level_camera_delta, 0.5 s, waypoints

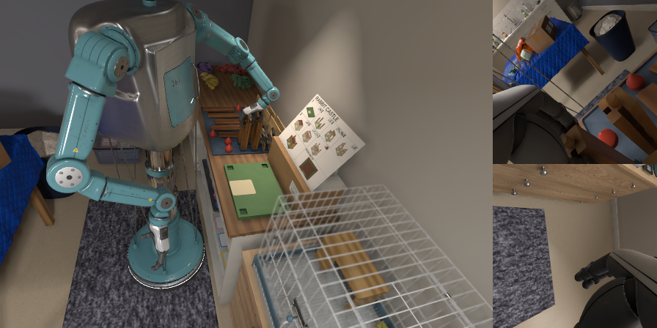R -215 892 498, -56 83 -3, 56 35 -75, 96, tips 15 -12 123, 21 106 124, 4 106 125. L 126 785 1256, 0 100 0, 97 0 25, 25, tips 15 -26 124, 20 -66 125, 3 -66 125. Base. Camera 1774, 10 65 75, 99 -15 0

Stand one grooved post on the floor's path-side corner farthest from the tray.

R500500500t500500500m500500500 L498445491500497500486t504469488i500522492m501510496
